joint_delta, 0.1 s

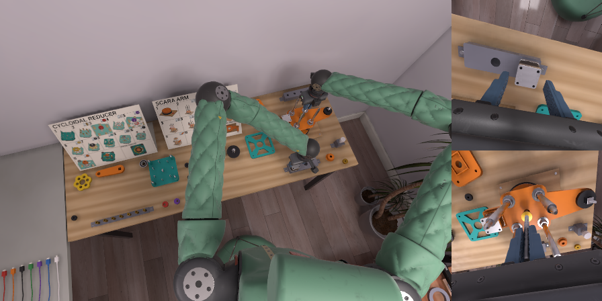R joints 105 33 -122 95 100 -65 36, 834 -158 242, 0 0 -100, 34 -94 0, 9. L joints 96 5 -126 105 -95 55 119, 595 -145 87, 0 0 -100, -34 94 0, 60. Torso joints 790. Base. Camera 170 178 1329, 35 3 -94, 8 -100 0

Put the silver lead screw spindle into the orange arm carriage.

R499500500499500500499491 L500500500499500500499500 B500500500
